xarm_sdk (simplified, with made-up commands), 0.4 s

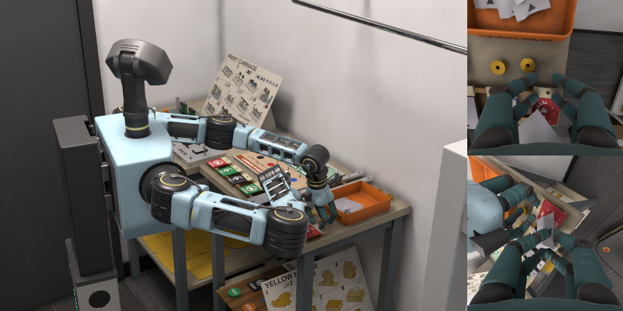R 478 -65 69, 48 34 -81, -65 -48 -58, 0, tips 19 0 130, 19 12 133, -19 5 132, -19 -4 132. L 574 -54 25, 16 4 -99, 23 -97 0, 19, tips 19 18 131, 19 -18 131, -19 -18 131, -19 18 131. Base. Camera -222 -1435 1018, 31 84 -44, 93 -36 -2
right.set_servo_cartesian([478.2, -65.5, 69.2, -144.3, -0.6, -54.0])
right.set_gripper_position(0)
right.move_thumb(18.7, 0.2, 129.7)
right.move_index(18.6, 11.8, 133.1)
right.move_middle(-18.6, 4.8, 131.5)
right.move_ring(-18.6, -4.2, 132.3)
left.set_servo_cartesian([573.8, -53.9, 24.6, -179.9, -9.8, 13.1])
left.set_gripper_position(147)
left.move_thumb(18.6, 17.6, 131.2)
left.move_index(18.6, -17.9, 130.9)
left.move_middle(-18.6, -18.1, 131.0)
left.move_ring(-18.6, 18.2, 130.7)
base.move(0.0, 0.0, 0.0)

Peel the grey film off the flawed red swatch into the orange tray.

right.set_servo_cartesian([478.3, -65.3, 68.9, -144.3, -0.6, -53.9])
right.move_thumb(18.6, 26.9, 110.9)
right.move_index(18.6, -33.5, 96.4)
right.move_middle(-18.6, -34.2, 97.5)
right.move_ring(-18.6, 37.8, 94.8)
left.set_servo_cartesian([574.0, -53.8, 24.3, -180.0, -9.8, 13.1])
left.set_gripper_position(145)
left.move_thumb(18.6, 17.8, 131.2)
left.move_index(18.6, -17.6, 131.0)
left.move_middle(-18.6, -18.6, 131.6)
left.move_ring(-18.6, 18.6, 130.9)
base.move(0.0, 0.1, 0.0)
